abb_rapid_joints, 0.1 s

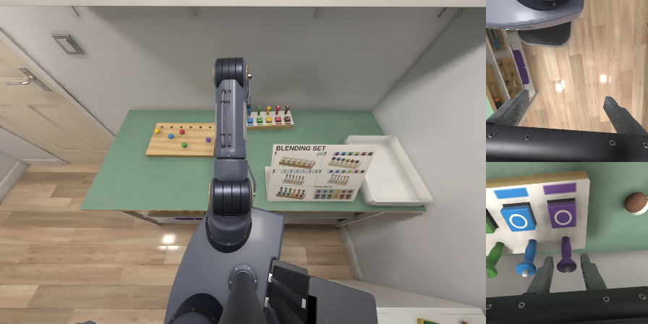R joints 71 42 -12 73 18 19 -20, 203 -809 893, 14 -45 -88, 95 31 0, 39. L joints -7 -8 7 127 -20 67 23, 278 208 1109, 0 0 -100, 0 100 0, 110. Torso joints 591. Base. Head -75 60. Camera -12 -66 1588, 13 -48 -87, -97 -26 0
T_ROB_R: MoveAbsJ [70.5,41.5,-11.7,73.3,17.9,18.9,-20.4], vmax, fine, tool0;
T_ROB_R: g_MoveTo 39.0;
T_ROB_L: MoveAbsJ [-7.3,-8.0,6.8,127.4,-20.1,66.9,23.0], vmax, fine, tool0;
T_ROB_L: g_MoveTo 110.0;
Set_torso [591.3];
Set_base [0.0,0.0,0.0];
Set_head [-75.0,59.9];

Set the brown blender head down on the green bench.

T_ROB_R: MoveAbsJ [70.5,41.6,-11.8,73.0,17.9,19.1,-20.4], vmax, fine, tool0;
T_ROB_R: g_MoveTo 42.4;
